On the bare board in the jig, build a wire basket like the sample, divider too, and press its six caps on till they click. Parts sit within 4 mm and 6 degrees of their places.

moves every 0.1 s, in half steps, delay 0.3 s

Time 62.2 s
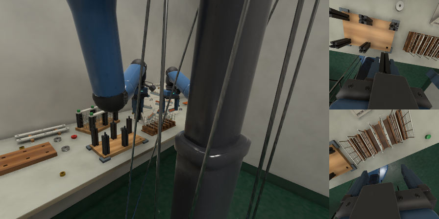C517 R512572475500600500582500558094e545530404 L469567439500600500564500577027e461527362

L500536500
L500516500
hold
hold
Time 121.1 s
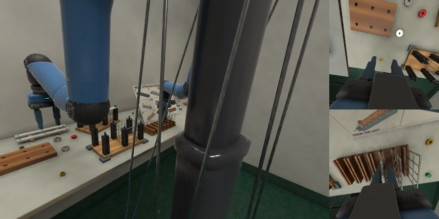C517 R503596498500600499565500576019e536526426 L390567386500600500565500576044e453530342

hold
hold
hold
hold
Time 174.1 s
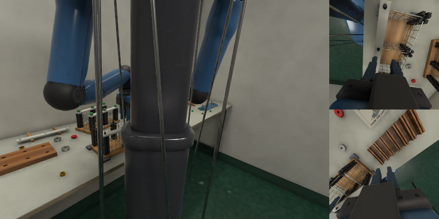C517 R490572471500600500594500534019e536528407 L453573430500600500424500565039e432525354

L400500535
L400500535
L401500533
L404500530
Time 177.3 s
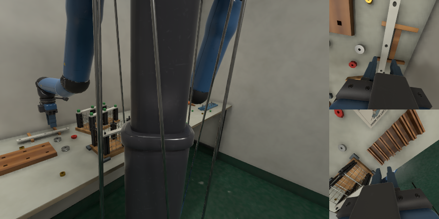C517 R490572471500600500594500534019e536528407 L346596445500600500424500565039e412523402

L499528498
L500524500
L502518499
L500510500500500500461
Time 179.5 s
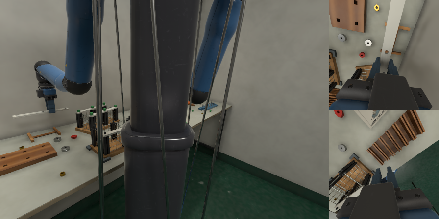C517 R490572471500600500594500534019e536528407 L350573445500600500424500565023e415525400

L608500500
L607500498
L607500498
L605500499
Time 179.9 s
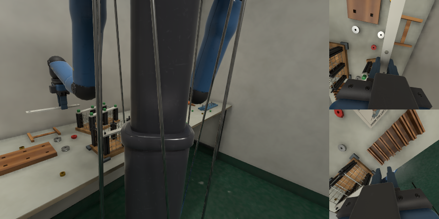C517 R490572471500600500594500534019e536528407 L369568445500600500424500565023e427528394

L608500500
L608500500
L607500498
L605502499
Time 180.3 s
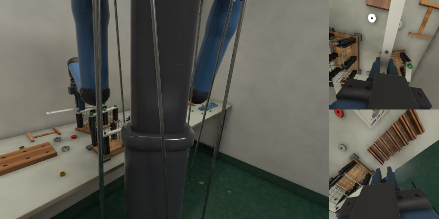C517 R490572471500600500594500534019e536528407 L392568445500600500424500565023e439530384

L604502501
L601502500
L589504499
L574508499
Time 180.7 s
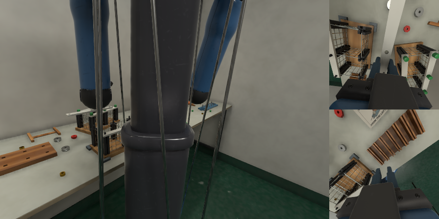C517 R490572471500600500594500534019e536528407 L416568445499600500424500565023e444529373

L556514502
L540518502
L523520500
L510520499
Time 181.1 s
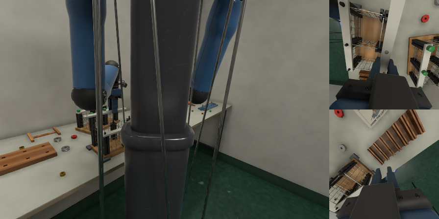C517 R490572471500600500594500534019e536528407 L435569444500600500424500565023e441529367

L502516499
L500508500
L500504500
hold
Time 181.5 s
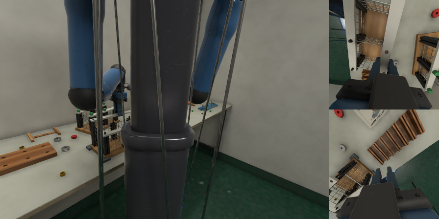C517 R490572471500600500594500534019e536528407 L441574445500600500424500565023e440529366

hold
hold
hold
hold
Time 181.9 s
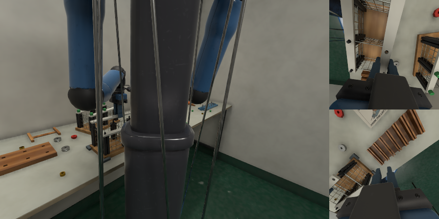C517 R490572471500600500594500534019e536528407 L441575445500600500424500565023e440529366

hold
L500500500
L500502500
L502506499
L502510499
L500514500
L500514500501502502500
L500514500
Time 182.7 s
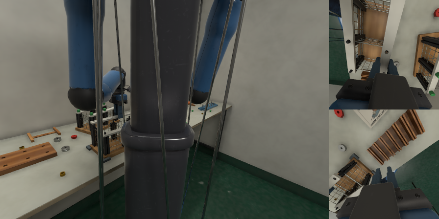C517 R490572471500600500594500534019e536528407 L441576445500600500424500565023e440529366

L500516500
L500514500
L500512500
L500510500
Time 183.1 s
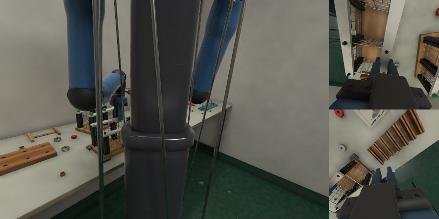C517 R490572471500600500594500534019e536528407 L441579445499600500424500565023e440528365

L500506500
hold
hold
L500500500498500501516
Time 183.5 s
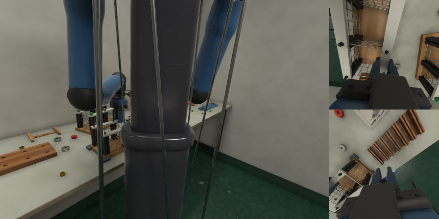C517 R490572471500600500594500534019e536528407 L441583445500600500424500565023e440528365

hold
hold
L499502498
hold
hold
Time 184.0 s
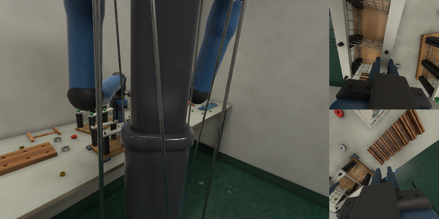C517 R490572471500600500594500534019e536528407 L441583445500600500424500565023e440528365

hold
hold
L500488500
L500478500
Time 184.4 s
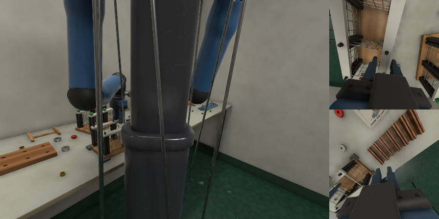C517 R490572471500600500594500534019e536528407 L441583445500600499424500565039e440528365

L500470500
L500464500
L500468500502500499500
L500478500
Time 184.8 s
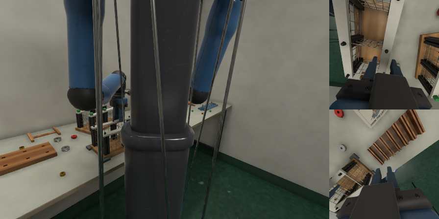C517 R490572471500600500594500534019e536528407 L441581445499600499424500565039e440528365

L500484500
L501486502
L500490500
hold
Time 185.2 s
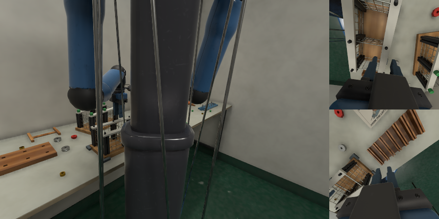C517 R490572471500600500594500534019e536528407 L441574445500600500424500565039e440528366

hold
hold
B501499500
L500498500 B504496499
B508493498
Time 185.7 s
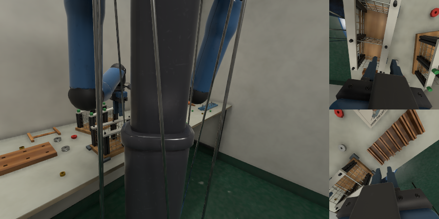C517 R490572471500600500594500534019e536528407 L441572445500600500424500565039e440529366

B512489498
B515485497
B519481495
B523477495
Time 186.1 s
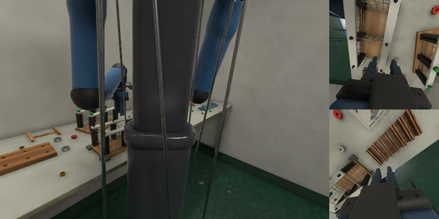C517 R492571473500600501594500533019e538528409 L443572447500600500425500566039e441529368

B526474495
L502500501 B529472494
B531469492
B534466492
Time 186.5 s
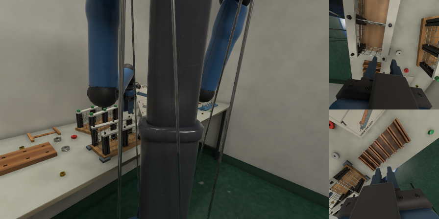C517 R502572484500600501595500532019e546528417 L453572458500600500425500567039e449529378

B536465492
B538463492
B538461491
B539460491
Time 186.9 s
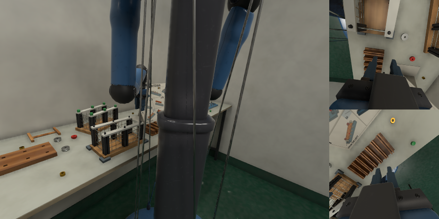C517 R517572499500600500595500530019e559528431 L468572474500600500427500568039e462529394

B540461491
B540461491
B540460491
B539461492
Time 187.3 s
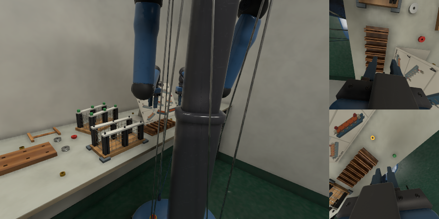C517 R537572517500600500596500527019e577528448 L487572493500600500429500570039e478529413

B538463492
B537464491
B535466492
B532468493
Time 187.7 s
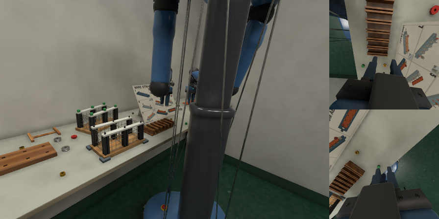C517 R557572535500600500597500525019e595528464 L506572513500600500431500572039e495529432

B529471493
B527473494
B524476495
B521480495
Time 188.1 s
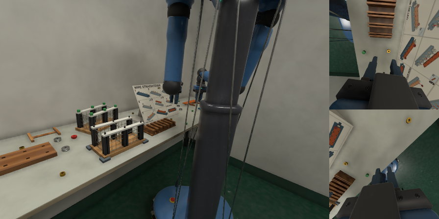C517 R575572549500600500597500522019e611528479 L523572529500600500433500574039e511529449

B517484496
B513487497
B509491498
B505495499
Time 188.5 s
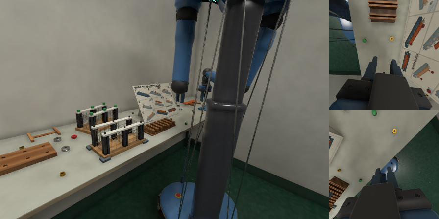C517 R587572559500600500598500521019e623528488 L535572539499600500434500575039e522529460

B502498500
B503498500
B506496499
B510492498
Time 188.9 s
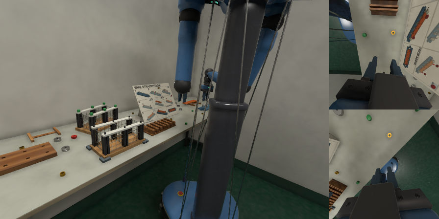C517 R591572562500600500598500520019e627528492 L539572543499600500434500575039e527529465

B514489497
B518487497
B520485496
B523483496
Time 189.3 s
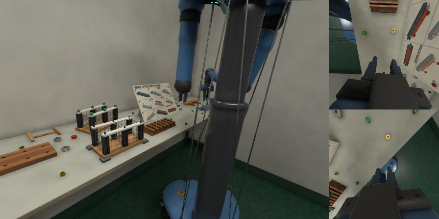C517 R593571564500600501598500520019e630528494 L541572545500600500434500576039e529529467

B526481495
B529478495
B531476494
B534475494
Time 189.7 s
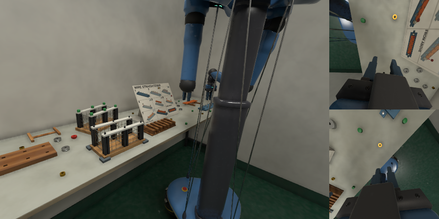C517 R602572574500600500598500519019e637528502 L550572555500600500435500576039e536529476

B536473493
B537472493
B538471493
B539471493
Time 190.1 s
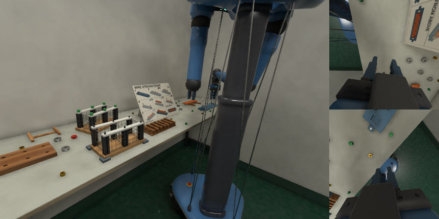C517 R616572587500600500599500517019e649528514 L564572569500600500437500577039e547529490

B540470492
B541470492
B541469492
B540469493
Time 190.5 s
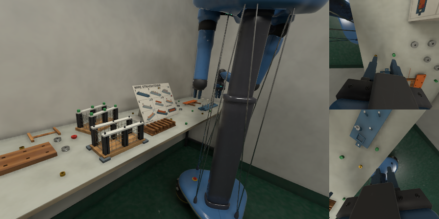C517 R631572601500600500599500515019e664528529 L578572584500600500438500579039e562529507

B539470493
B539471493
B537473493
B535474493
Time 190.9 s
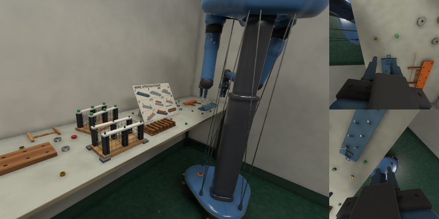C517 R651572619500600500599500513019e680528544 L598572603500600500440500580039e578529525

B534475493
B532476494
B529478495
B526480495
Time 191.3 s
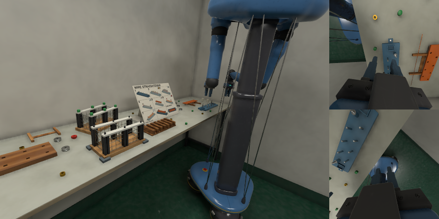C517 R667572633500600500599500510019e695528558 L614572618500600500442500582039e592529541

B524482496
B521485496
B517488497
B513490497
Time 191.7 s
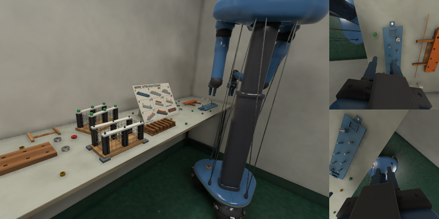C517 R681572643500600500600500509019e708528568 L627572630500600500444500583039e604529553

B510492498
B507495499
hold
hold
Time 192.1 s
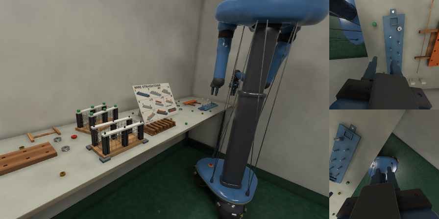C517 R688572649500600500600500508019e715528575 L634572636500600500444500583039e612529560

hold
hold
hold
hold
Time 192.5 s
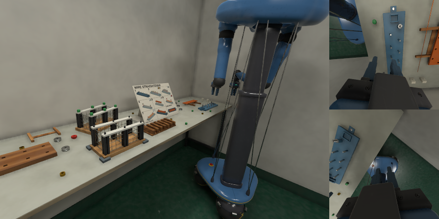C517 R689572650500600500600500508019e717528576 L635572637500600500444500583039e613529562

L488500509501506502493
L468500519501514502500
L447500533503522503500
L429498546504530507500
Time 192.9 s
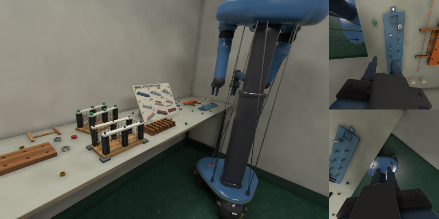C517 R689572650500600500600500508019e717528576 L635572637500600500445500583039e613529562

L419498553504534507500
L417500553502534508500
L417502553503534510500
L419506553505536509500
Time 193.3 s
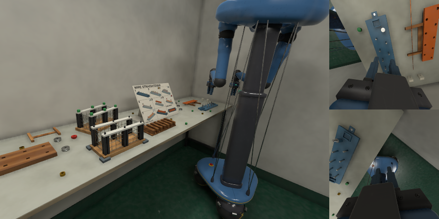C517 R689572650500600500600500508019e717528576 L622572646497600502462496592032e616529565

L418514551503536510500
L416520551501534510500
L417526553501534510500
L417532553501536510500
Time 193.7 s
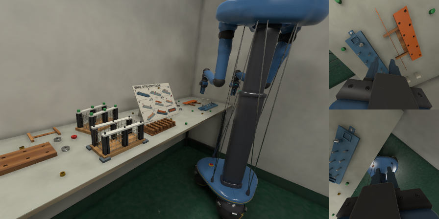C517 R689572650500600500600500508019e717528576 L604573657492600506488493599032e618530575

L417534553501536510500
L417532553501534512500
L419532553501534512500
L419532553501534510500
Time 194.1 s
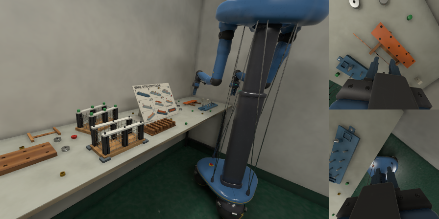C517 R689572650500600500600500508019e717528576 L588579667488599508511493599032e615530586

L417532555501536510500
L419532555501536510500
L421532552501534510500
L428530548501530510500
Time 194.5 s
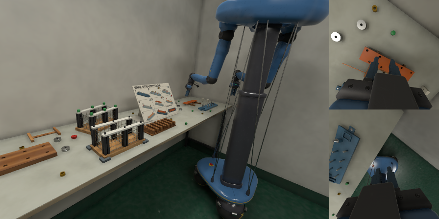C517 R689572650500600500600500508019e717528576 L567587680483598512540495592032e609527598

L447520535500522508500
L467510523502514506500
L484504510
L497500503501502502500
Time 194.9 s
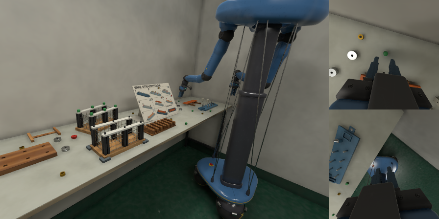C517 R689572650500600500600500508019e717528576 L551594691480597516561499579032e600522611

hold
hold
hold
L501504502
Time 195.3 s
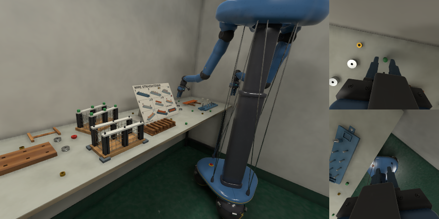C517 R689572650500600500600500508019e717528576 L548595693479596518564500576032e597520614

L503508503
L503514505
L503520505
L505528505
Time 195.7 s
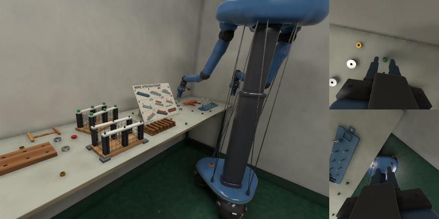C517 R689572650500600500600500508019e717528576 L548596693479596518564500577032e597520615

L503532505
L503534503
L501532502
L500524500
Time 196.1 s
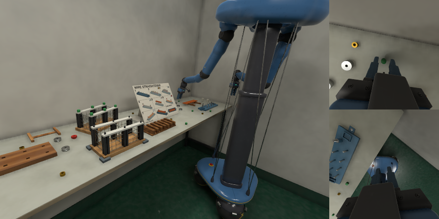C517 R689572650500600500600500508019e717528576 L549601694479596518564500577032e597518617

L499514498500500500468
L499506498
L500502500
L500500500
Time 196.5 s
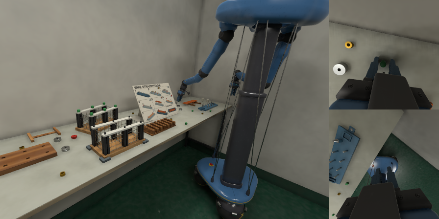C517 R689572650500600500600500508019e717528576 L549607695479596518564500577032e595516621

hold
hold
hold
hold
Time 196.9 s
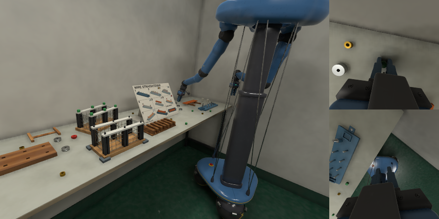C517 R689572650500600500600500508019e717528576 L549608695479596517564500577017e594515622

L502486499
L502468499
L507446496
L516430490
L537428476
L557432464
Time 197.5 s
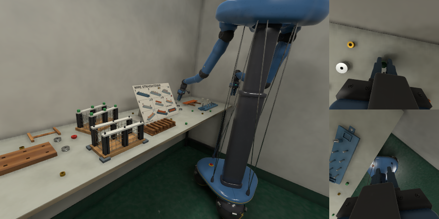C517 R689572650500600500600500508019e717528576 L549605695479596517564500577017e596517619

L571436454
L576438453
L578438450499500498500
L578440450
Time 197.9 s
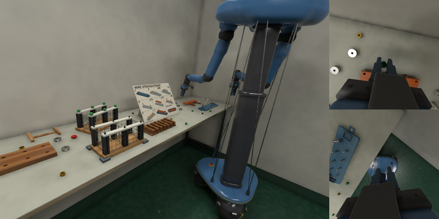C517 R689572650500600500600500508019e717528576 L558588689478596518564500577017e603524608

L578444450
L576452453
L574466453
L573480454
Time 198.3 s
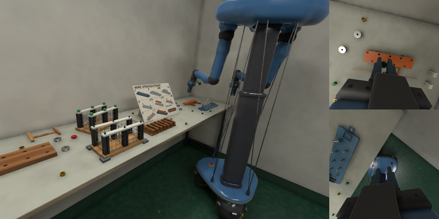C517 R689572650500600500600500508019e717528576 L576574678479596518565500576017e612528593

L567490457
L561498463
L550502470
L537502476
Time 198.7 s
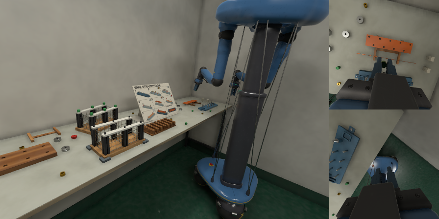C517 R689572650500600500600500508019e717528576 L592567667479596518564500576017e617530582

L524500483
L516500491
L507500496
hold
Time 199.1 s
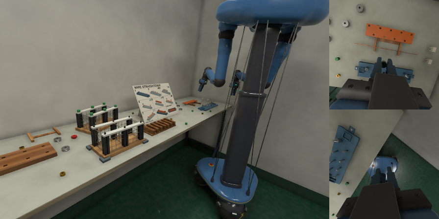C517 R689572650500600500600500508019e717528576 L602567661479596518564500577017e618530574

hold
hold
B496503506
B490507515
B482512525
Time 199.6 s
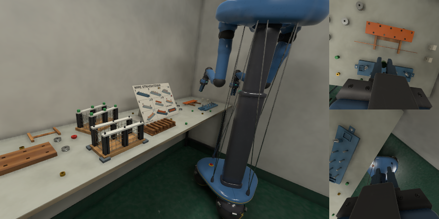C517 R689572650500600500600500508019e717528576 L603567660479596518564500576017e618530572

B476516535
B469520544
B464522551
B461524556
